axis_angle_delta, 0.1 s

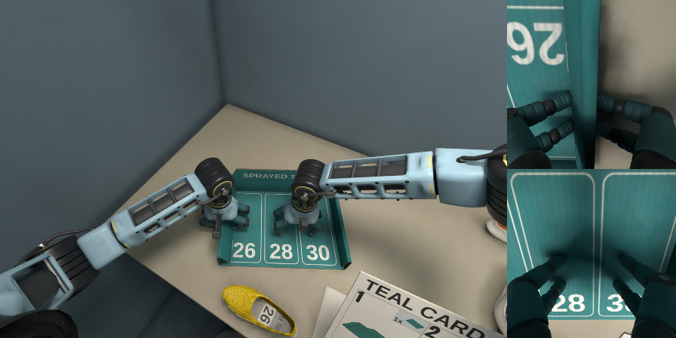R 426 -60 17, 0 0 -100, 13 -99 0, 73, tips 19 -43 131, 19 46 131, -19 38 131, -19 -45 131. L 413 136 3, 1 -1 -100, -12 99 -1, 22, tips 19 11 110, 19 -28 112, -19 -27 111, -19 10 110. Base. Head 9 52. Camera 123 10 645, 61 9 -79, 15 -99 0

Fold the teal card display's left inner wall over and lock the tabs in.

right position: 0.0 -0.2 -1.1; rotation: -0.34 0.60 0.72 0.2; gripper: 7.7; thumb: 0.0 -0.4 0.0; index: 0.0 0.0 0.0; middle: 0.0 0.8 0.0; ring: 0.0 -0.2 0.0
left position: 0.0 0.5 -0.4; rotation: 0.65 0.65 0.39 0.5; gripper: 0.8; thumb: 0.0 -0.6 -0.5; index: 0.0 1.3 -0.6; middle: 0.0 1.2 -0.6; ring: 0.0 -0.7 -0.7
base: 0.0 0.0 0.0
